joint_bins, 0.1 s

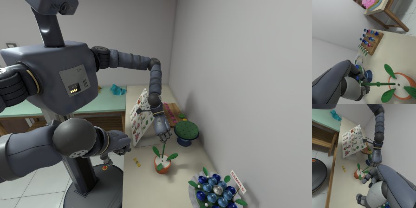R joints 87 62 -85 112 115 -65 -45, 440 -180 404, 0 1 -100, 0 100 1, 17, tips 15 24 124, 16 69 125, 6 43 74, -10 40 66, -21 39 60. L joints 76 46 -102 111 39 -37 13, 530 101 248, 38 12 -92, -37 93 -3, 0, tips 15 -37 124, 16 -56 126, 6 -43 69, -10 -41 61, -22 -40 55. Torso joints 869. Base. Camera 664 -407 802, -30 79 -53, 92 38 5

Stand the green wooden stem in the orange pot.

128 128 128 128 128 128 128 46 128 128 128 128 128 128 128 128 128 128 128 128 128 128 128 128 128 128 128 127 128 128 0 128 128 128 128 128 128 128 128 128 128 128 128 128 128 128 128 128 128 128
